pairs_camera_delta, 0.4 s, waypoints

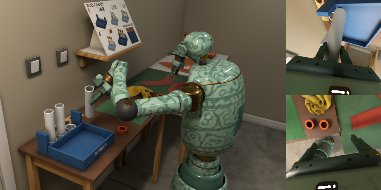R 214 -135 1829, -25 85 47, 42 -35 84, 110. L -260 19 1281, -71 70 4, 58 63 -51, 41. Base. Camera 805, 7 -91 -42

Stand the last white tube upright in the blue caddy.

R: position x=+0 y=+0 z=+0 | L: position x=-108 y=+25 z=+38 rotation rx=-22.0 ry=+15.5 rz=+6.8 grip=-40 | base forward=+0 left=+0 turn_left=+0.0
